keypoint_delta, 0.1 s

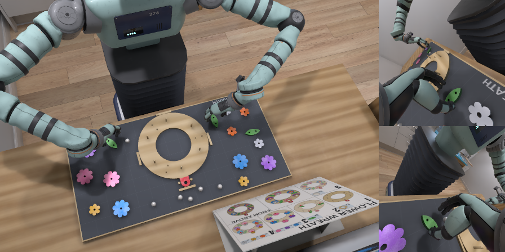R -236 1071 424, 0 100 0, 62 0 78, 40, tips 13 13 104, 20 66 105, 5 66 105. L 149 1071 522, 0 100 0, 96 0 29, 40, tips 13 -13 104, 20 -66 105, 5 -66 105. Base. Camera 1128, 4 91 41, 100 -5 0

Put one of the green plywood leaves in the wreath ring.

R500500500497500496503500503t500500500i500500500m500500500 L500504499505500501496500499t500500500i500500500m500500500 B500500500
